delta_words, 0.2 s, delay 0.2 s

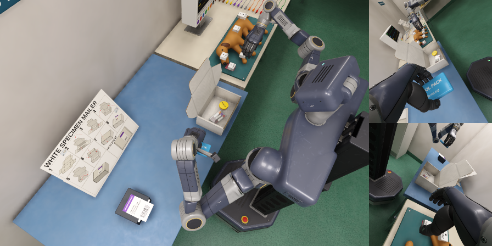R 385 943 983, -6 99 -8, -57 -10 -81, 71, tips 15 4 125, 21 89 125, 4 90 125, -13 89 122, -27 92 108. L 53 868 369, 1 100 0, -37 1 -93, 51, tips 15 -12 125, 21 -78 125, 4 -78 125, -13 -78 121, -27 -74 109. Base. Camera 1923, 0 88 48, 100 0 0

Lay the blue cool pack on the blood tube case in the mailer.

R down 1 away 1 tipaway 0 close 1t500500500i500501501r500501500l500500500 L away 1 close 15t500484499i500508499m500504499r500502500l500500500 B428412539
